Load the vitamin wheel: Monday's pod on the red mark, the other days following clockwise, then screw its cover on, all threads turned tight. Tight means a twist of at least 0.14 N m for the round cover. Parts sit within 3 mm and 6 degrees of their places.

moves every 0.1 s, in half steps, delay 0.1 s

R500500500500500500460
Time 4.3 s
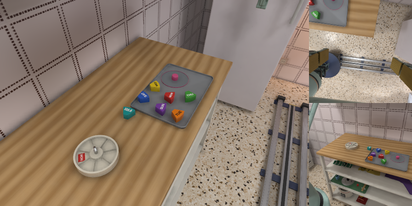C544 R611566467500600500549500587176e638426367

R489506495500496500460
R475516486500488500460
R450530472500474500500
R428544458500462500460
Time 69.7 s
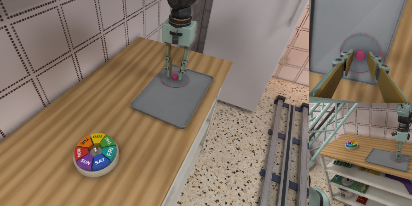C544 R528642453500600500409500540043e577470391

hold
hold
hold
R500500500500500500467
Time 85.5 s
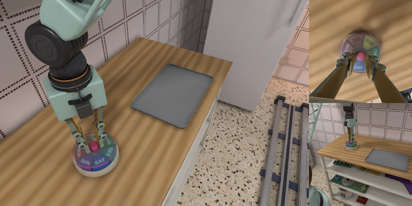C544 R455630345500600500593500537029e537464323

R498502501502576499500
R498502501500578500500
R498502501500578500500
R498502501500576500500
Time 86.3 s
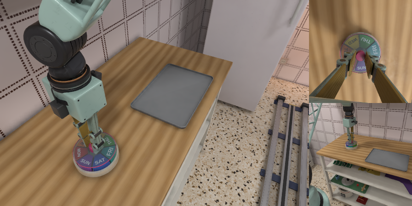C544 R455631345500600500571500430029e537464323

R500502500500576500500
R500502500500578500500
R500502500500574500500
R500502500500564500500
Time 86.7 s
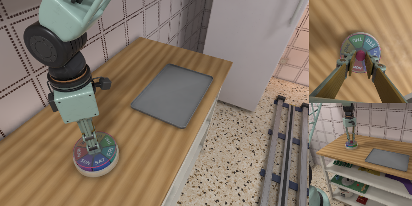C544 R455631345500600500522500402029e537464323

R500502500500548500500
R500502500500526500500
hold
hold
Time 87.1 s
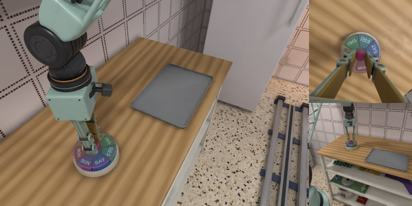C544 R455631345500600500499500400029e537465323

R500502500500500500512
hold
hold
hold
R500500500500496500500
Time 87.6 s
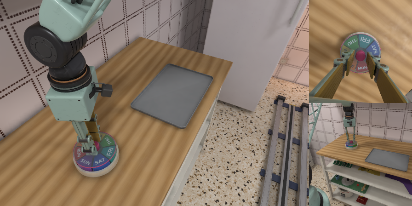C544 R455631345500600500499500400041e537465323

R500498500500480500500
R500498500500462500500
R500498500500444500500
R500500500500430500500
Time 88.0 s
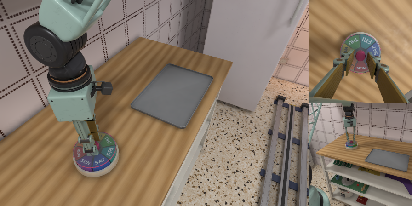C544 R455631345500600500518500402041e537464323

R500500500500422500500
R500500500500420500500
R500500500500422500500
R500500500500422500500
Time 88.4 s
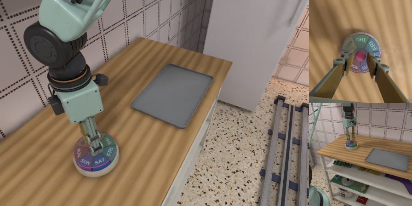C544 R455631345500600500569500427041e537464323

R500500500500422500500
R500500500500422500500
R500500500500422500500
R500500500500422500500
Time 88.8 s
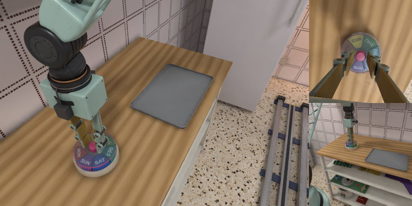C544 R455631345500600500597500478041e537464323

R500500500500424500500
R498500501500422500500
R498500501500422500500
R500500500500422500500
